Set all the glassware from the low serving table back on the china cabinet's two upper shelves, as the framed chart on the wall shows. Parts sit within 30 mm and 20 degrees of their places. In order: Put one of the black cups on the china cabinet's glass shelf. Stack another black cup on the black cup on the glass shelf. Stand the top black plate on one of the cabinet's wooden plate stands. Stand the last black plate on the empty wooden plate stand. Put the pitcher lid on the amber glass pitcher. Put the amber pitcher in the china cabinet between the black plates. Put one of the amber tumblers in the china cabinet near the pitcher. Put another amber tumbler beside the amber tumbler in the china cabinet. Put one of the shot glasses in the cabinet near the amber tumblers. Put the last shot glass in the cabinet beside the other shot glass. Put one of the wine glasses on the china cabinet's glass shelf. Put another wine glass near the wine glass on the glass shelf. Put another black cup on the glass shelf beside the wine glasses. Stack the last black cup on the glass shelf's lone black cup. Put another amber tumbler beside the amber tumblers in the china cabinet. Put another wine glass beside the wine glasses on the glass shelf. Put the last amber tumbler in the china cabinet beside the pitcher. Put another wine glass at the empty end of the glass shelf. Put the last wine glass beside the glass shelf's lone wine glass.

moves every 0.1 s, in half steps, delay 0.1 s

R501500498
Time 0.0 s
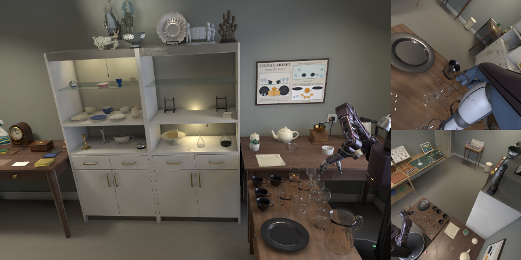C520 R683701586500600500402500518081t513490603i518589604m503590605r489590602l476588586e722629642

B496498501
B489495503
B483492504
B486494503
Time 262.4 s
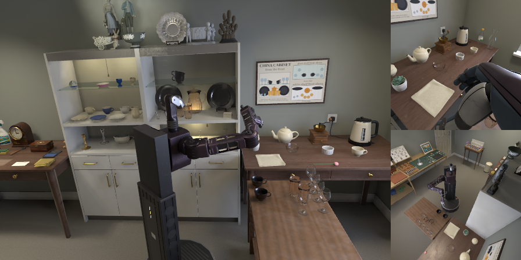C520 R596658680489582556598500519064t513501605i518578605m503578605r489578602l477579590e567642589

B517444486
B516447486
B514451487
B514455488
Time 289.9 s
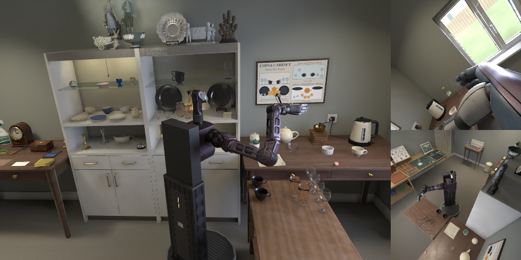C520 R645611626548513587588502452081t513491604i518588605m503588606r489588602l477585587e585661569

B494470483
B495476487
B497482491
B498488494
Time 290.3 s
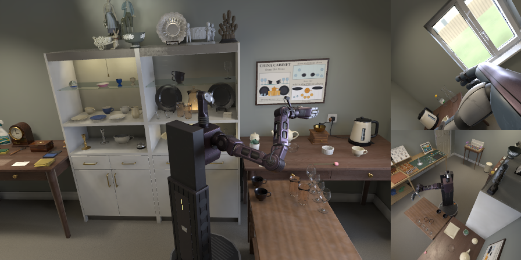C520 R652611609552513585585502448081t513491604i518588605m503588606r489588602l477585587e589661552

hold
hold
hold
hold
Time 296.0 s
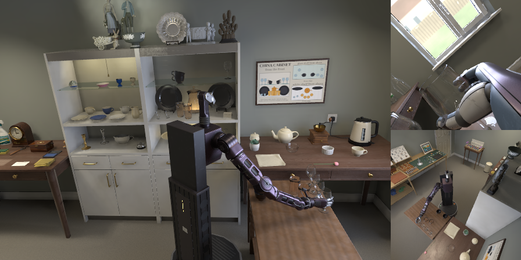C520 R687752602567511574574500433056t513506606i518578607m503573605r489574602l478573592e585714584

hold
R497472501
R497442501
R497406501
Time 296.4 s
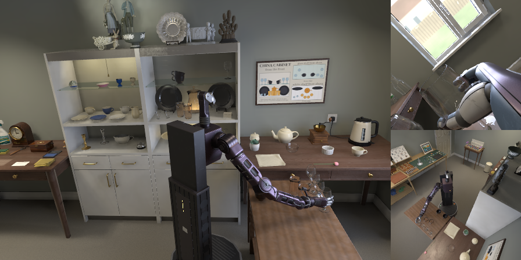C520 R687749602567511574574500433056t512506606i518578607m503573605r489574602l478573592e584714583

R495386501501500498500
R495374501
R495370501
R493368508501498498500t503527497i499488501e493506500
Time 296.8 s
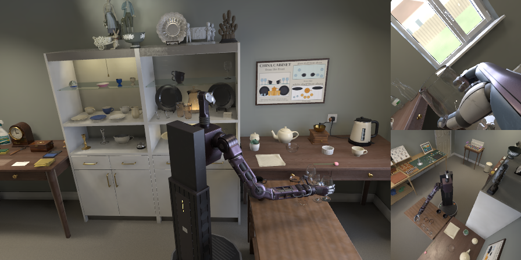C520 R687727602567511574574500433056t511506606i518578607m503573605r489574602l478573592e575718578

R488368516501494498500e502496492
R478368526501488498500
R466370538501482498500
R456372551501478498500
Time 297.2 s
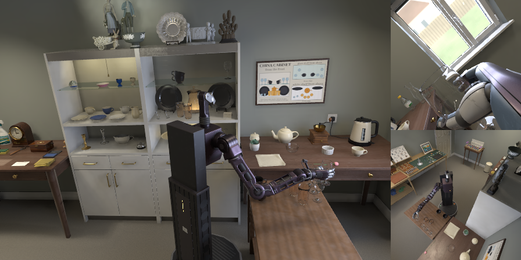C520 R684701605563511577577500437056t512506606i518578607m503573605r489574602l478573592e574718577

R450374561501474498500
R449374567501470498500
R450374568500468500500
R456374567500468500500e553434469
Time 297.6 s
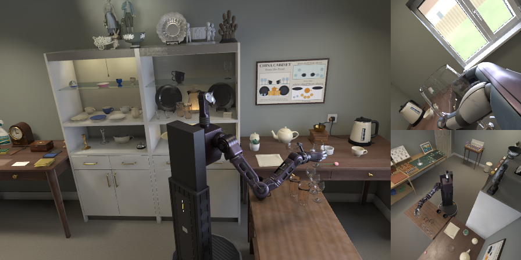C520 R674677617549510587587500451056t512506606i518578607m503573605r489574602l478574592e578713573

R456372567498470499500e560426473
R454374566498470499500e561420480
R450374568500470500500e561416487
R447374566501470498500e557406490
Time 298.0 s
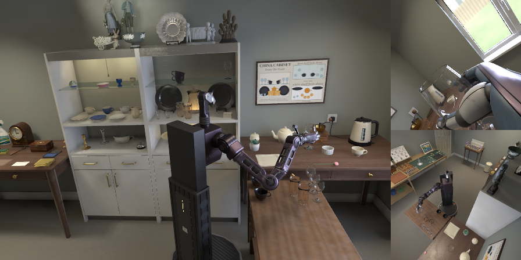C520 R664652630530511595595500469056t512506606i518578607m503573605r489574602l477574592e590700568

R444376567501472498500
R440376567500472500500
R436378565500472500500
R435382564502472501500e542408527
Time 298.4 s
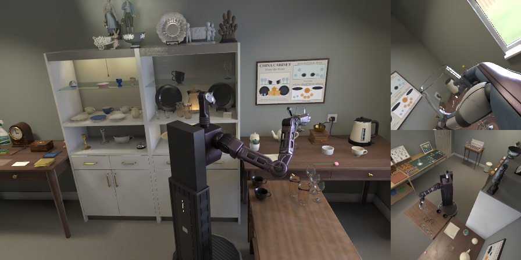C520 R653628644512511599599500488056t512506606i518578607m503573605r489574602l477574592e601680567

R433382563503472499500e549428563
R431382566503470499500e546426576
R430382568500470500500e537410568
R430380568500472500500
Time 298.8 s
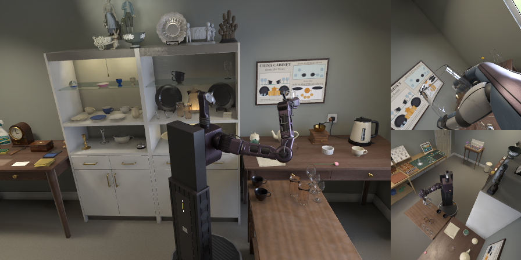C520 R639606656493511599600500507056t512506606i518578607m503573605r489574602l477574592e610663577

R432382564501472498500e511394553
R437390563501472498500e497392537
R446398552503476499500e490404536
R458420540502482501500e491430539
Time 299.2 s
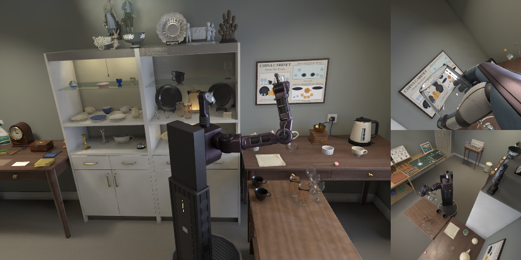C520 R626584669474511596597500526056t512506606i518578607m503573605r489574602l477574592e613642589

R472444532502488501500e490450524
R485470517
R492488505
hold
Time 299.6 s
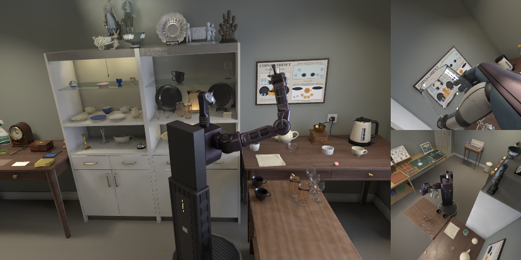C520 R621574674467511594594500533056t512506606i518578607m503573605r489574602l477574592e611631595

hold
hold
R496498502
B500501501
B502507508
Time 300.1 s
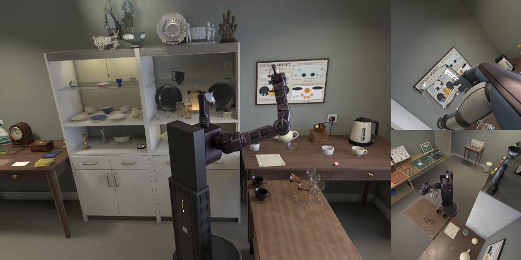C520 R621574674468510594595500533056t512506606i518578607m503573605r489574602l477574592e611631595

B504518522
B506531539
B507543553
B509552563
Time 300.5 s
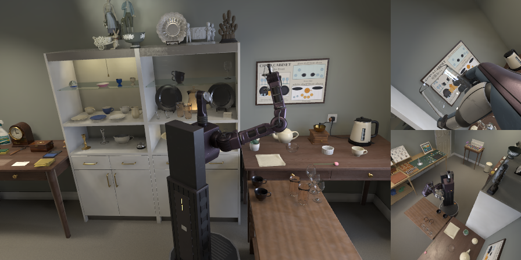C520 R612574691460510591592500540056t512506606i518578607m503573605r489574602l477574592e609631609

B510557568
B510558571
B509557569
B508551563
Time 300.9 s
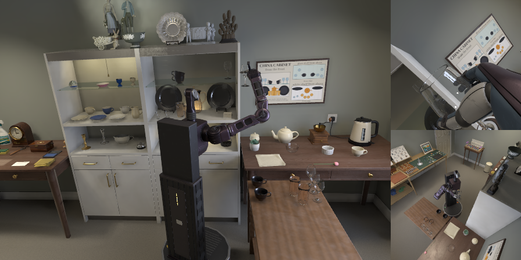C520 R582574734442511581582500558056t512506606i518578607m503573605r489574602l477574592e597631650

B507543552
B506532539
B504519523
hold
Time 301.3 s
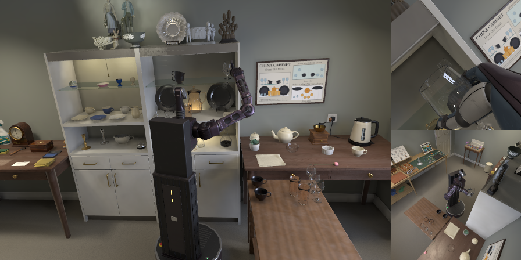C520 R555574759432511572573500569056t512506606i518578607m503573605r489574602l477574592e581631680

hold
hold
hold
hold
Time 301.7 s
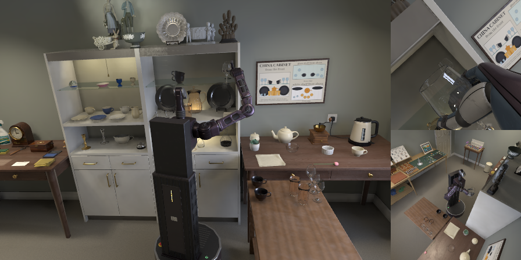C520 R557574758431510572572500569056t512506606i518578607m503573605r489574602l477574592e579631683

hold
hold
hold
hold
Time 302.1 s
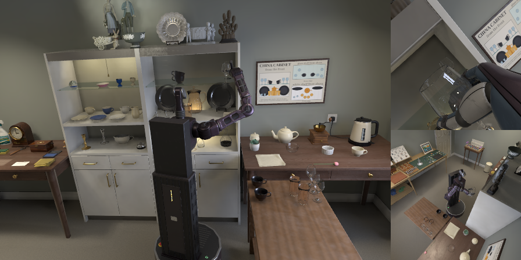C520 R555574759431510572572500569056t512506606i518578607m503573605r489574602l477574592e579631683

hold
hold
R490500524
R485500554
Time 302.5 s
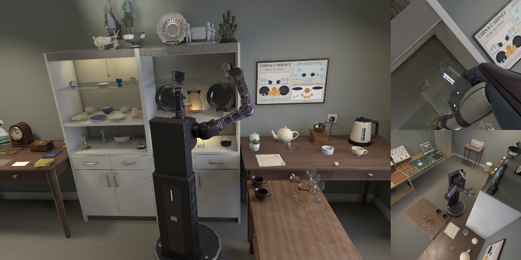C520 R555574759431510572572500569056t512506606i518578607m503573605r489574602l477574592e579631683

R478502589498500499500
R471502613
R468504625498500499500
R468504630t503527497i498489501m501487499
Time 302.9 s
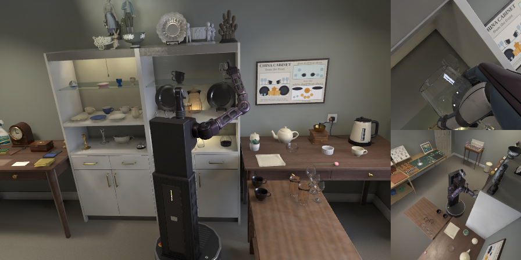C520 R551575777431511571572500569056t512506606i518578607m503573605r489574602l477574592e574629694

R467502631
R466502629501502498500
R469504616499502497500
R473508600
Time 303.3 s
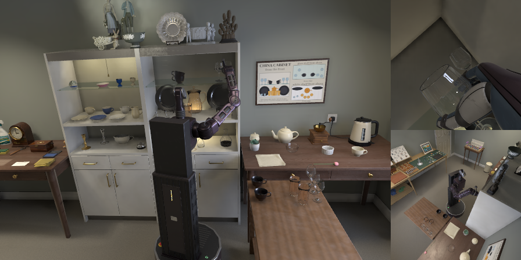C520 R546576804431513571572500570056t513507606i516578607m503573606r489574602l477574592e561624711

R482518562
R491524527
R499518506
R500506500
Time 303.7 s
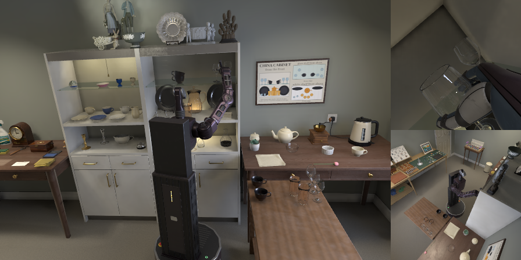C520 R543580815431513571572500569056t514507606i516578607m504572606r489574602l477574592e550622719

Rt500526497i500488502
hold
hold
Rt499514499i499492501m500494499l500501500
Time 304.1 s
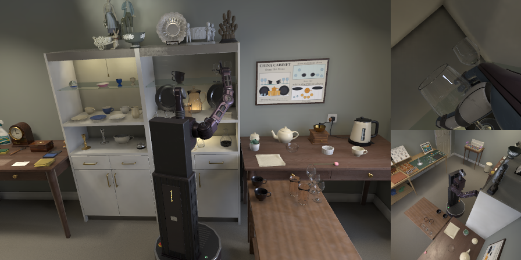C520 R543580815431513572572499569058t514506606i518581607m504572606r489574602l477574592e551623719

R499500497t500501500i499499500m500501500l500501500
Rt500499501i499501500m500503500r500502500l500502499
R498500499t501499501i499503499m500506500r500505500l500504499
Rt500494500i500508497m500514500r500511500l500510496
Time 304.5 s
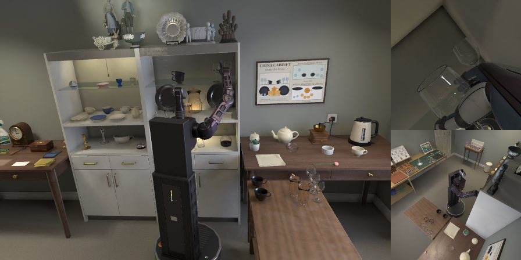C520 R543580815431513572572500569064t514501606i518581607m504573606r489575602l478575592e551623719

R499498497t499492498i500510495m499514499l500509496
R513492482t498490497i500511494r500508500
R529486463t498494498i500507497r500505500l499505497e530496473
R541482438t499497499i500499501m500501500r500503500
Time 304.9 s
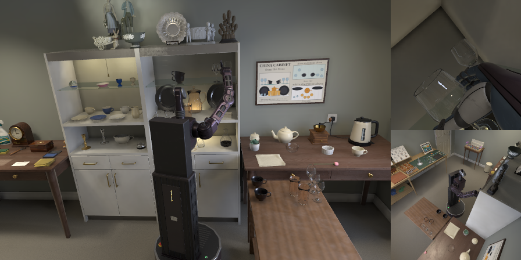C520 R545579813431513572572500569081t513492604i517591602m503587605r489586602l478581589e551623719

R547482416i500495503
R544486394
R534492379i500498501
R527496367
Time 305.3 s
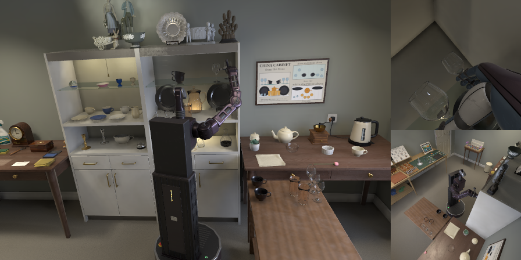C520 R554577796432513572573500569081t513491604i517587605m504588605r489588602l477584588e563625709

R523498367
R520498375
R518500390e539516426
R512500417e527510439
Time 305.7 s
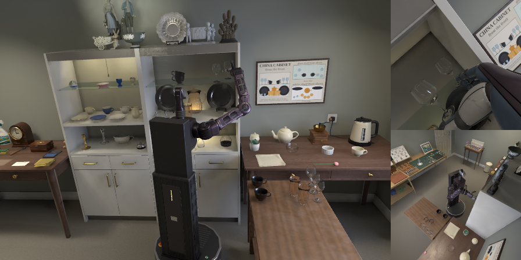C520 R560577771432513572573500569081t513491604i517588605m504588605r489588602l477584588e576631693

R508498442
R501498470
hold
hold
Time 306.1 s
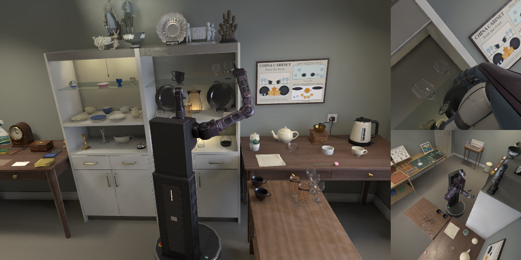C520 R562577761432513572572500569081t513491604i517588605m504588605r489588602l477584588e580632684

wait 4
R496500500
hold
hold
hold
B498499497
B492495487
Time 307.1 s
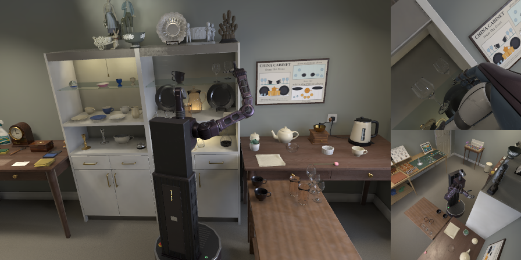C520 R562577761431513572572500569081t513491604i517588605m504588605r489588602l477585587e580632684

B484490473
B475485459
B467480448
B460477438
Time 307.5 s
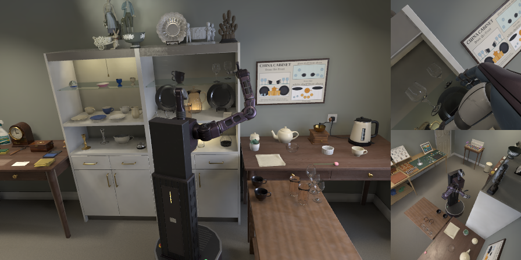C520 R569577747437513576577500564081t513491604i517588605m504588605r489588602l477585587e582633668

R496498495 B456475431
B453474426
B452474424
B453474426
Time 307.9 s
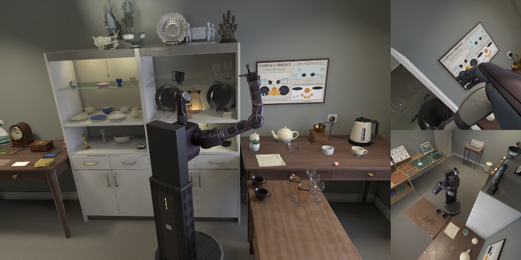C520 R586577703453513587588500547081t513491604i517588605m504588605r489588602l477585587e582633624

B456475430
B461478438
B466481446
B474485458
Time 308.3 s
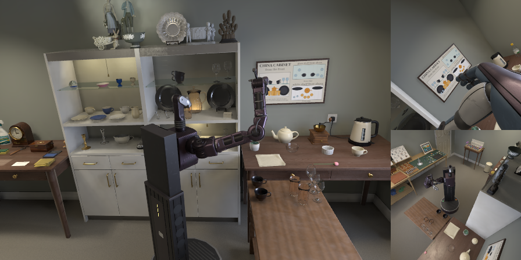C520 R592577655472513595596500528081t513491604i517588605m504588605r489588602l477586587e573632579

B482489471
B491494486
hold
hold
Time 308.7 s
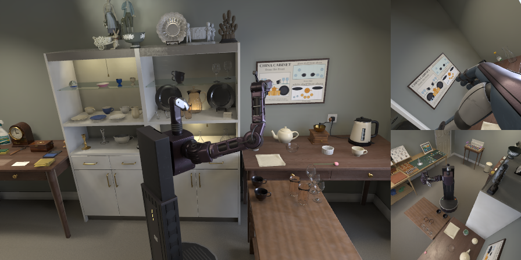C520 R591576633481513597598500519081t513491604i517588605m504588605r489588602l477586587e566632560

hold
hold
hold
hold
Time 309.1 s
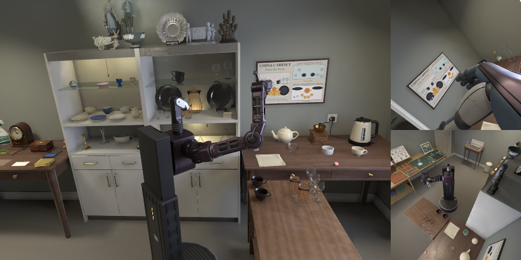C520 R592577635481513597598500519081t513491604i517588605m504588605r489588602l477586587e566633560

hold
R500526500497496494500t500502501i500498501m500498500r500498500l499500500
R500556496493490484500t500505501i500495501m500495500r500496500l500498501
R503592490489484475500t500511502m500499500r500496500
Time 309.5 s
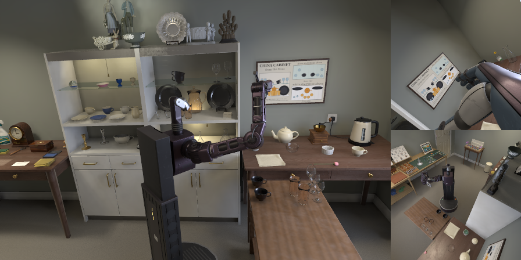C520 R592578635480514597598499520081t513491604i517587605m504587605r489588602l477585587e566634559

R505614487484480468500t500506500m500496500r500496500l500497502
R505632487482478464500t500503500i500496500m500495500r500496500
R503640488480474463500t500506501i500496501m500497500r500495500l500497501
R503642488480474463500t500503500i500497500m500496500l500497501e473562440
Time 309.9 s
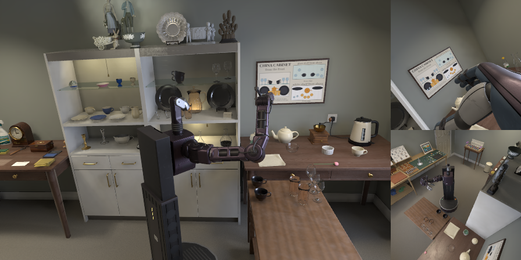C520 R594600632473528592593482533070t513499605i517582606m504583605r489582602l477581589e565648549

R505644487481474461500i500498500m500495500r500495500
R505642487481476461500i500494499r500495500l500496502
R504644486479474460500t500502499i500493499m500495500r500495500l500493502
R503642488478474462500t500503500i500493500m500495500r500495500
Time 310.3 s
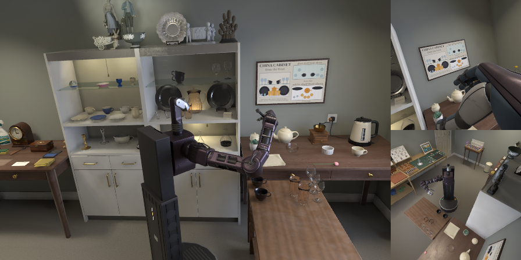C520 R595630629468547582578464551062t513503605i517577606m504577605r489577602l477578590e560660539

R503644488478476462500t500504500i500496500m500495500r500495500l500494500
R503644488479476460500t500505500i500495500m500495500r500495500
R501646487479474460500m500495500r500495500l500498500
R500644488479474460500t500504500m500495500l500499500
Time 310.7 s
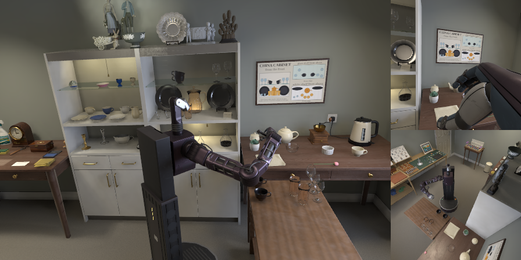C520 R596659626470565569557454568052t513506605i517569606m504571605r490571602l477570592e555668534

R500644488481474461500t500504500e488538500
R500646488479476460500t500509499i500495499
R500644488479476460500t500503500i500499500r500499500
R500646488479476460500t500506500i500496500m500498500
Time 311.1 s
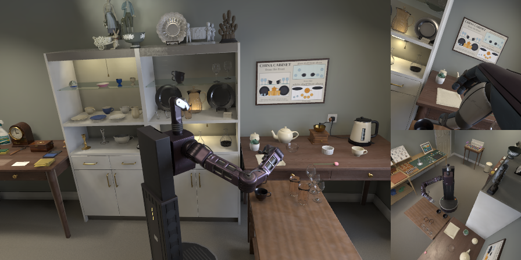C520 R596688622478580555532452582042t513512604i517566605m504567605r490567602l477569592e553676534

R499644490480476463500t500498501i500502501m500499500
R498642496483478467500t500498500
R498638503486482473500m500501500e494550529
R498630515490488482500
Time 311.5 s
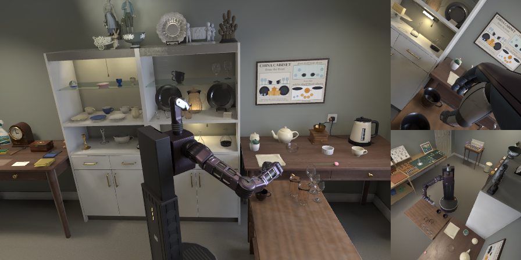C520 R597718620492590542506458591039t513514605i517565606m504565605r490567602l477569592e551687538

R498614522493494489500
R497588524497498494500
R498562520498500496500
R498532511
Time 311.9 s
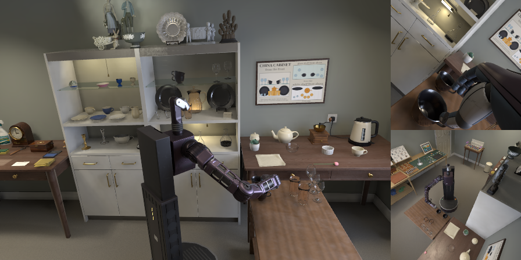C520 R597741623498593538497462593041t513513604i517566606m504566605r490567602l477569592e550697546

hold
hold
hold
hold
